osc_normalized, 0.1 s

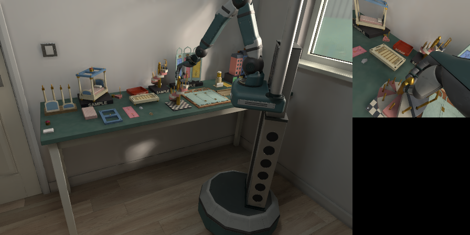R 503 -106 995, 20 23 -95, 78 -63 0, 13, tips 12 32 124, 19 60 126, 2 60 125. Base. Camera 138 1390 1479, 22 -87 -45, -97 -26 3

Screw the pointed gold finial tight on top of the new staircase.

[0.000, 0.000, 0.000, 0.000, 0.000, 0.000, 1.00, 0.000, 0.000, 0.000, 0.000, 0.000, 0.000, 0.000, 0.000, 0.000, 0.000, 0.000, 0.000]
